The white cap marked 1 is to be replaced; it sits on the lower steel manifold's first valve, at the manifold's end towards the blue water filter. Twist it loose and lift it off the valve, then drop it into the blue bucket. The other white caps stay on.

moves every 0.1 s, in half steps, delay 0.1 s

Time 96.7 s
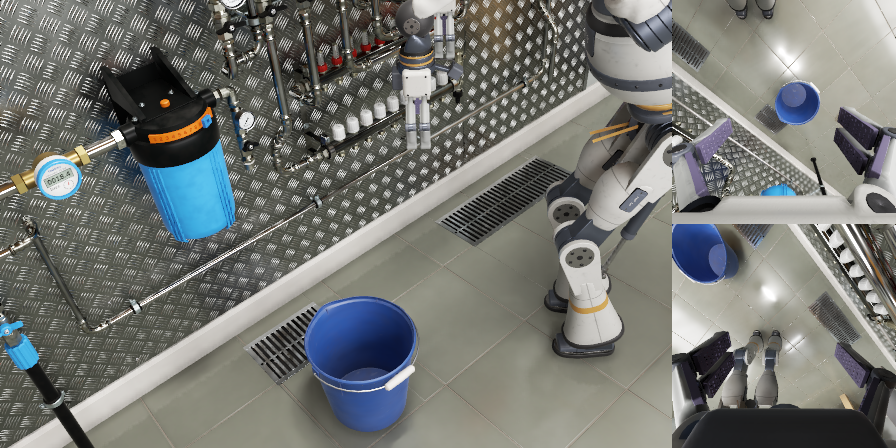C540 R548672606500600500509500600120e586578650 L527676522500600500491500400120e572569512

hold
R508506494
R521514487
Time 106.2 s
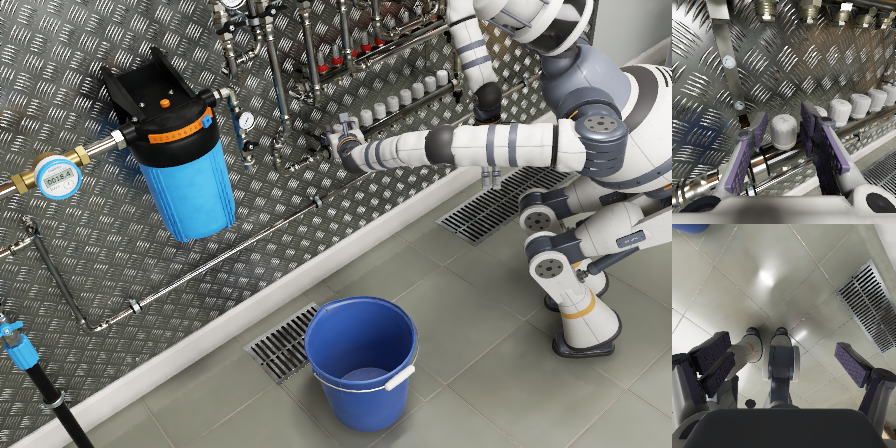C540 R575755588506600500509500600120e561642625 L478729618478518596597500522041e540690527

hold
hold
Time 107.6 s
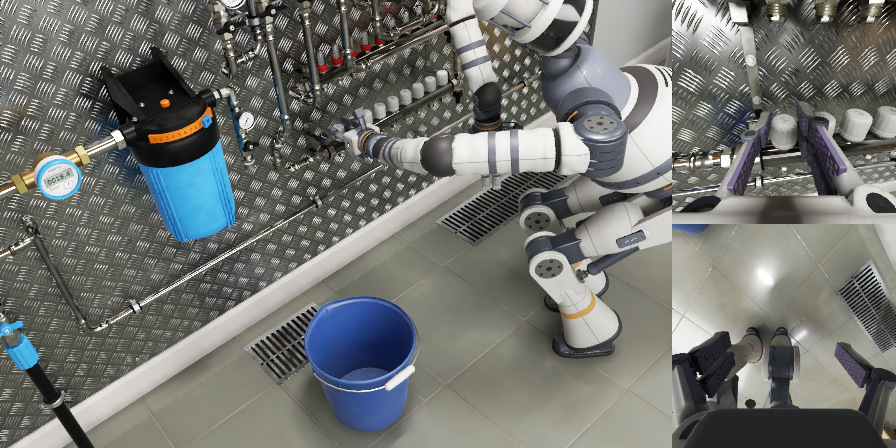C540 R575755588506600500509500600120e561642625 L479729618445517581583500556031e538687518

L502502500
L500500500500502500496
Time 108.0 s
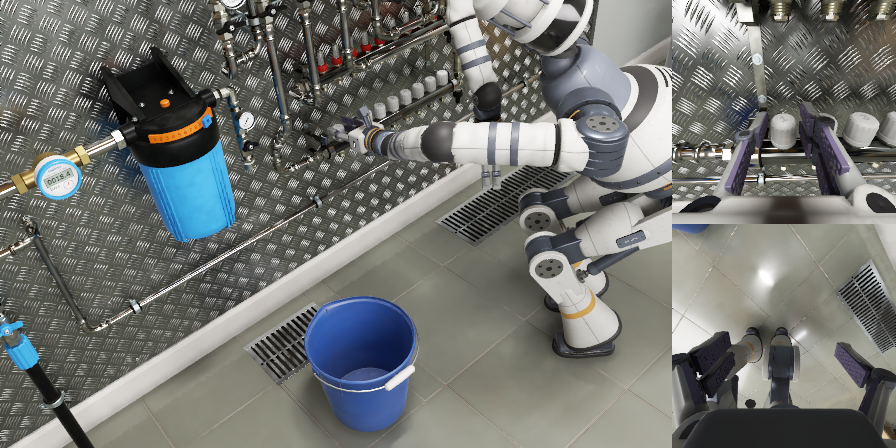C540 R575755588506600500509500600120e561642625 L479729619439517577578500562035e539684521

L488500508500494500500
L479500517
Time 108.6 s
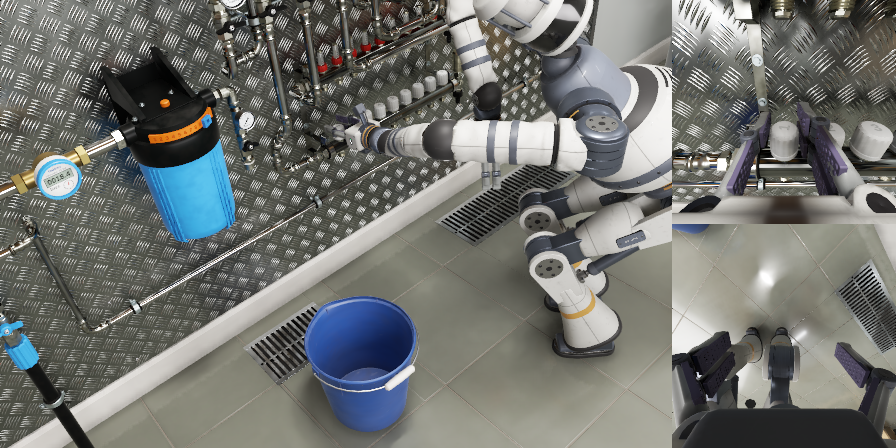C540 R575755588506600500509500600120e561642625 L476729622437518576577500564033e540686526

L525498481
L519498481
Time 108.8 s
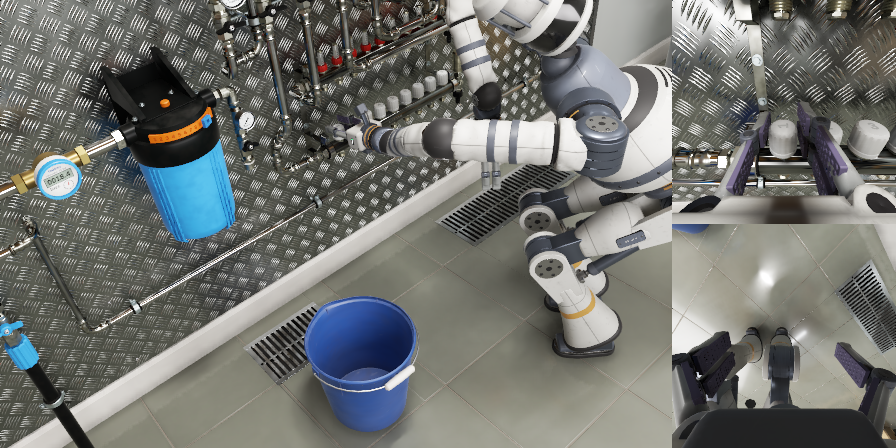C540 R575755588506600500509500600120e561642625 L478729621436517575576500565034e539684525

L506500490
L494500500
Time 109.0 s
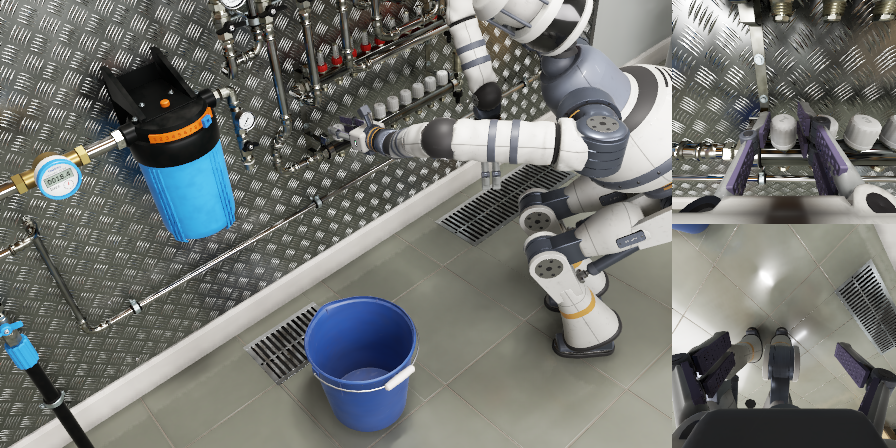C540 R575755588506600500509500600120e561642625 L479729618436517575576500565034e539683523

L484500511
L477500521
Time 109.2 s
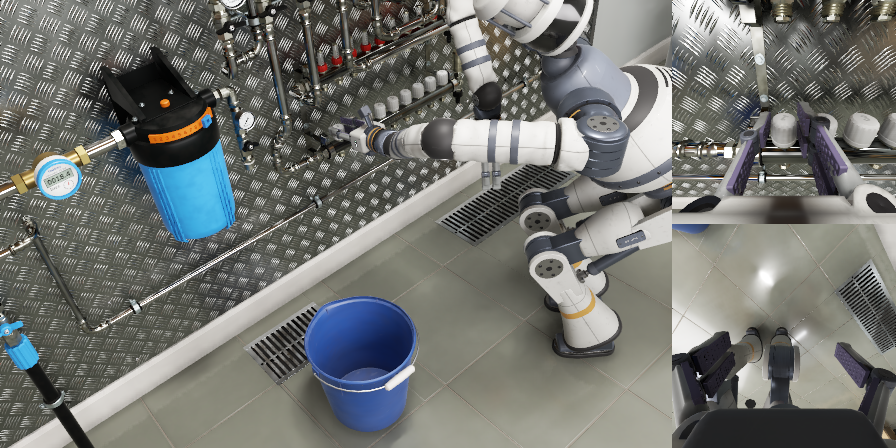C540 R575755588506600500509500600120e561642625 L479729618437517575577500564033e539683522

L483500521
L495500516
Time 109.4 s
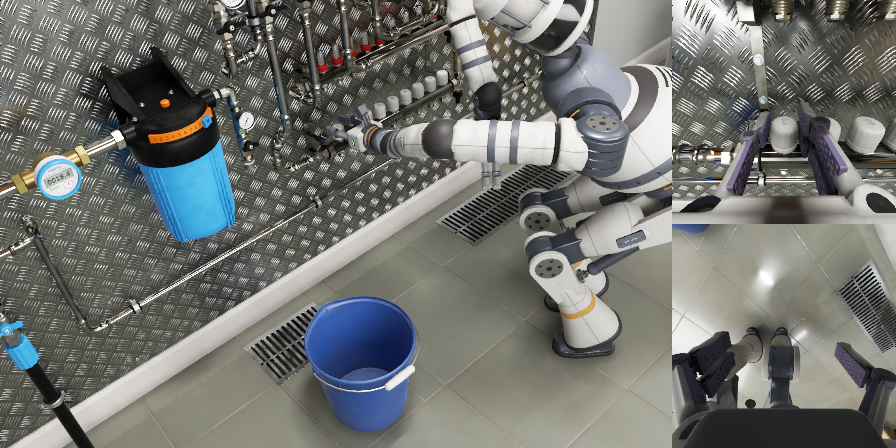C540 R575755588506600500509500600120e561642625 L477729620437518576577500564034e539685524

L510498502
L520498489
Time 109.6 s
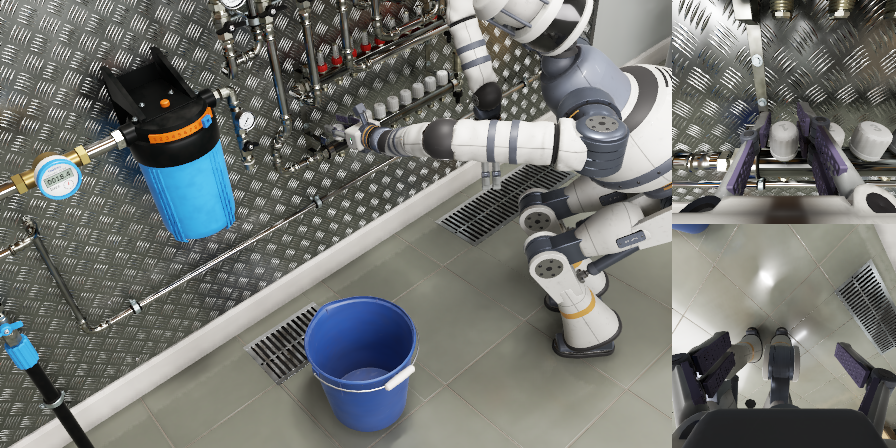C540 R575755588506600500509500600120e561642625 L476729622437518576577500564033e540685526

L525498481
L521500479
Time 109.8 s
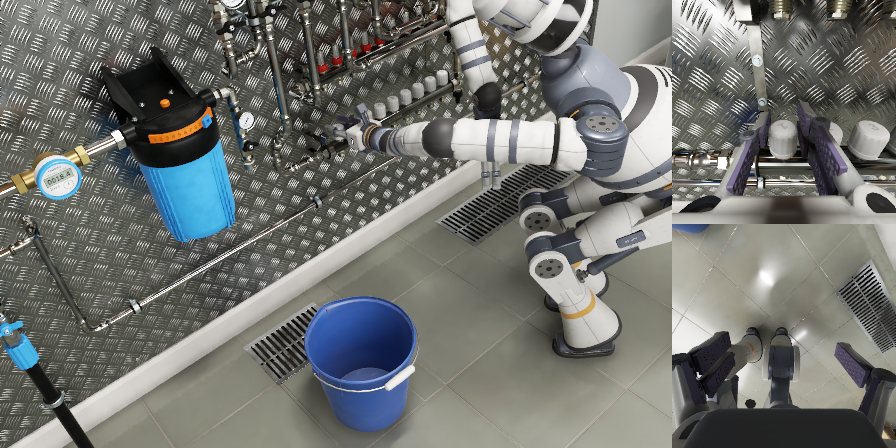C540 R575755588506600500509500600120e561642625 L478729621436517575576500565034e540684525

L508500488
L494500500
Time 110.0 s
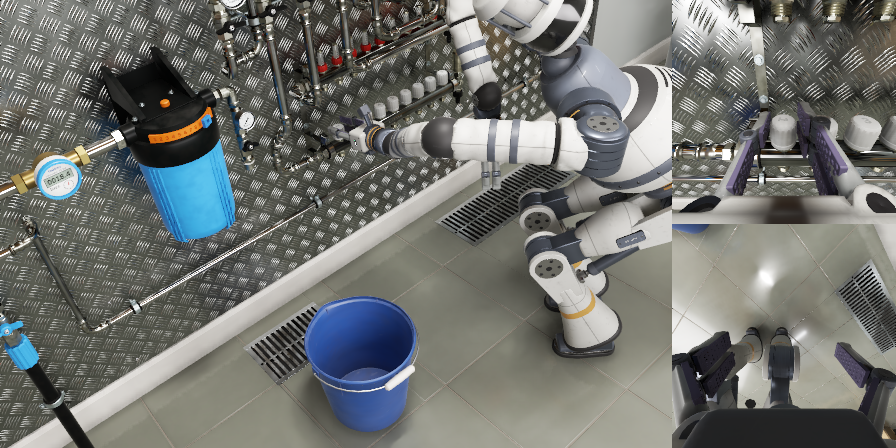C540 R575755588506600500509500600120e561642625 L479729618436517575576500565034e539683523

L482500511
L475500521
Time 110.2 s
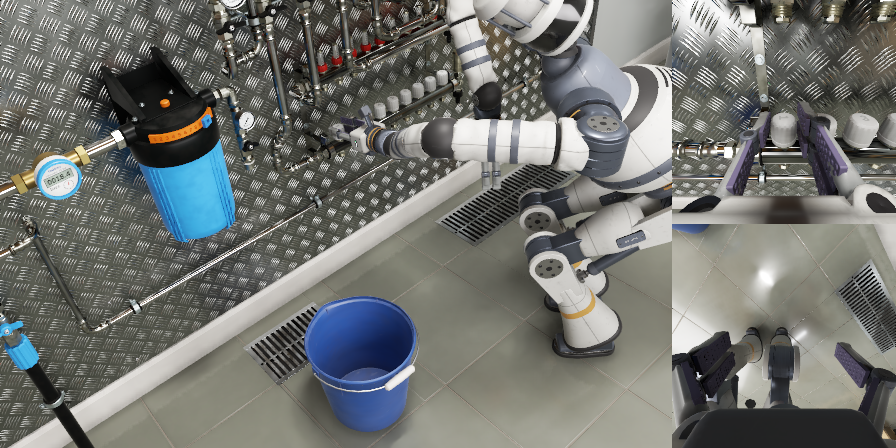C540 R575755588506600500509500600120e561642625 L479729618437517576577500564033e539683522

L483500519
L497500516
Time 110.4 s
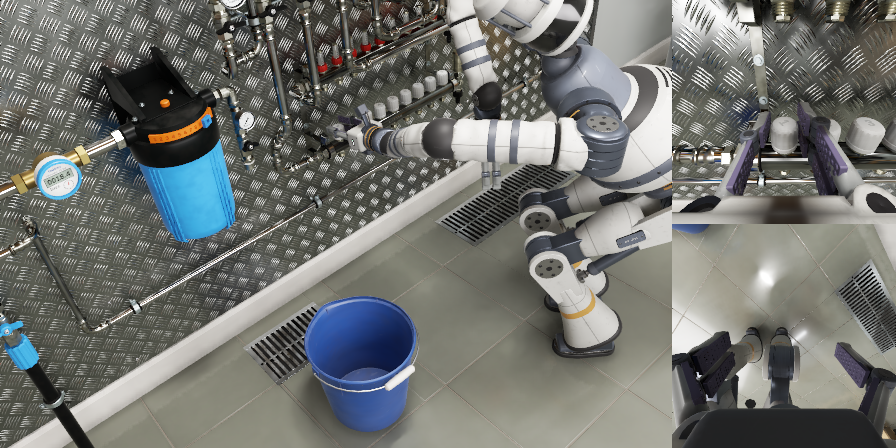C540 R575755588506600500509500600120e561642625 L477729620437518576577500564034e539684524

L512500502
L520498491
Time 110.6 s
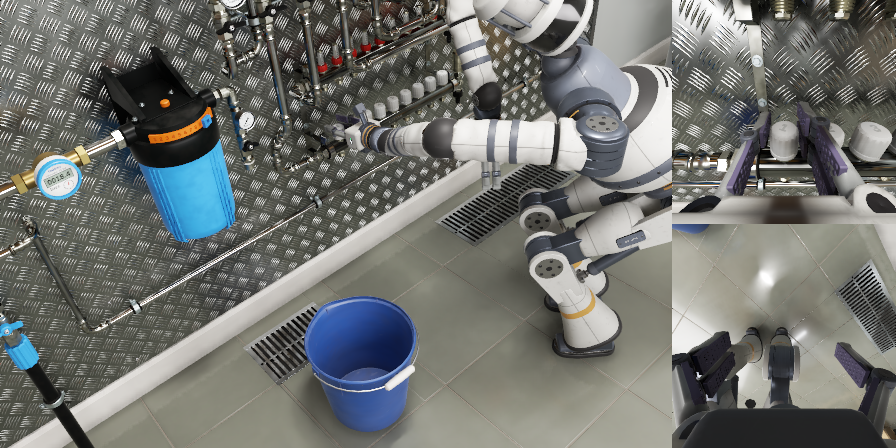C540 R575755588506600500509500600120e561642625 L477729622437518576577500564033e540685526

L523500481
L519500481
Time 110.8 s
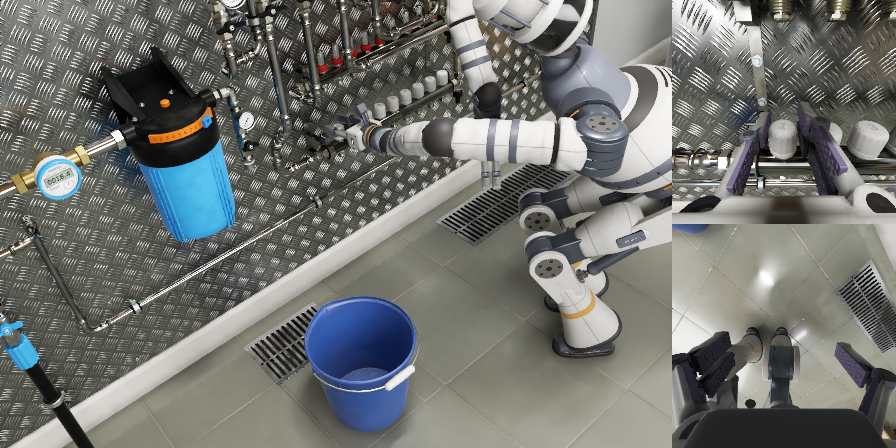C540 R575755588506600500509500600120e561642625 L478729621436517575576500565034e540684525

L508500488
L494500500
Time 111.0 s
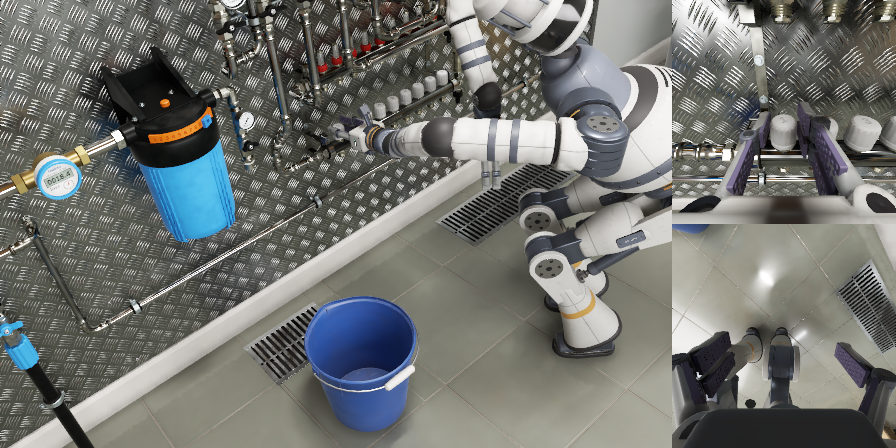C540 R575755588506600500509500600120e561642625 L479729619436517575576500565034e539683523

L484500511
L475500521
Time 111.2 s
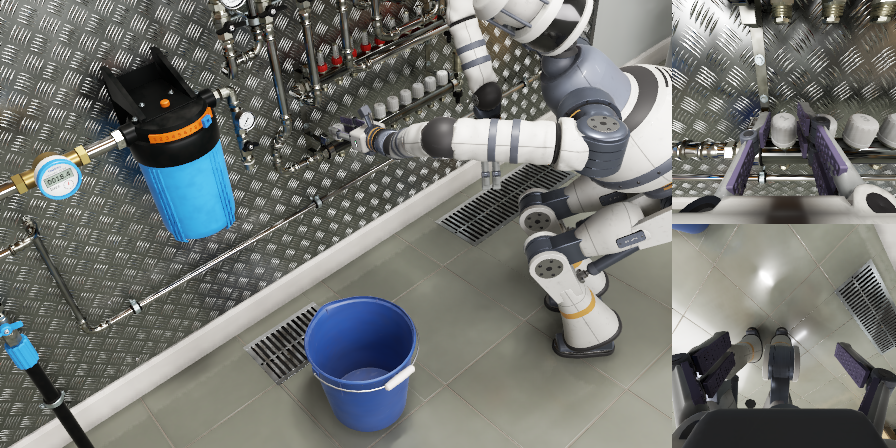C540 R575755588506600500509500600120e561642625 L479729618437517576577500564034e539683523

L483500521
L497500516
